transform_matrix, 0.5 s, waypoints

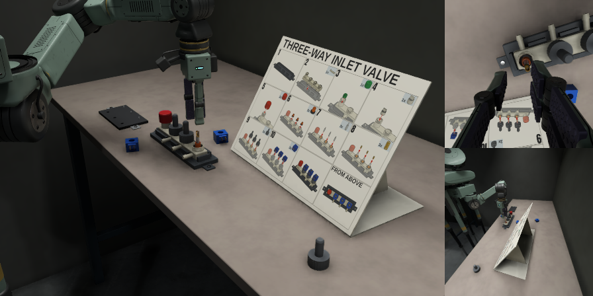R 601 -90 978, 0 0 -100, 31 95 0, 28. Base. Camera 85 -993 1391, 49 76 -44, 83 -55 -2
matrix: -0.952 0.307 -0.004 0.601 0.307 0.952 0.002 -0.090 0.004 0.000 -1.000 0.978; gripper: 0.028
base: 0.000 0.000 0.000

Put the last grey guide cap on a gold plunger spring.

matrix: -0.936 -0.352 0.002 0.594 -0.352 0.936 0.001 -0.214 -0.002 0.000 -1.000 0.981
